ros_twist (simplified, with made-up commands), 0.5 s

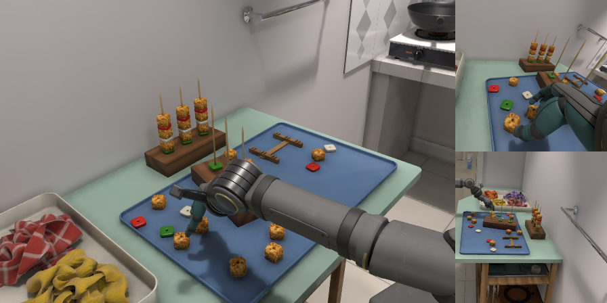R 429 402 66, 28 39 -88, 82 -58 0, 32, tips 13 9 105, 13 70 105, 6 36 63. Base. Camera -141 634 578, 75 -42 -51, -51 -86 -5

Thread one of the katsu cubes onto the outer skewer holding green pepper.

twist: {linear: {x: 0.001, y: 0.009, z: -0.016}, angular: {x: -0.01, y: 0.01, z: -0.01}}
gripper: {position: 0.031}
thumb: {thumb_x: 0.000, thumb_y: 0.006, thumb_z: 0.000}
index: {index_x: -0.001, index_y: -0.005, index_z: 0.000}
middle: {middle_x: 0.000, middle_y: 0.000, middle_z: 0.000}
cmd_vel: {linear: {x: 0.000, y: 0.000}, angular: {z: 0.000}}
